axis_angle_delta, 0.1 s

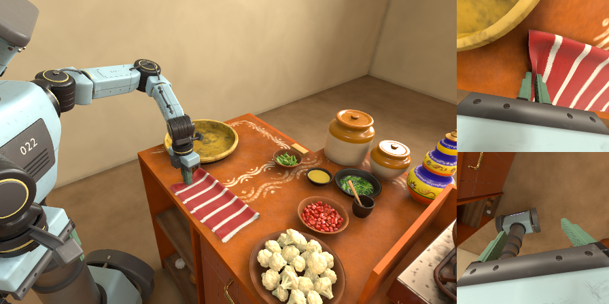R 330 -264 1051, 0 0 -100, 0 -100 0, 110. L 365 293 793, 5 -4 -100, 78 -62 6, 9. Camera 631 -466 1486, -13 80 -59, 99 16 0

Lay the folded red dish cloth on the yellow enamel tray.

right position: 0.0 0.0 0.0
left position: 0.5 -0.3 -0.2; rotation: -0.09 -0.03 1.00 0.5; gripper: 0.4
